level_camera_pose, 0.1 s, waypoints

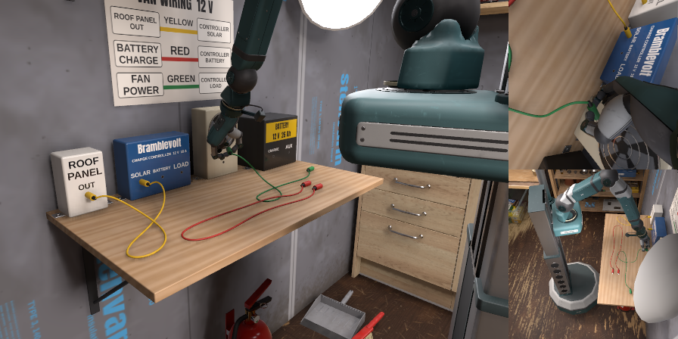R -67 233 1001, 26 74 61, -86 46 -19, 2, tips 21 34 106, 21 58 108, 7 45 63. Base. Camera 322, 0 27 96, 100 -1 0
R483558500526574561414546481002t500500500i500500500m500500500 B500500500

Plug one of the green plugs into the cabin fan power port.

R485560499528580554406533501000t501516491i501484490m500501499
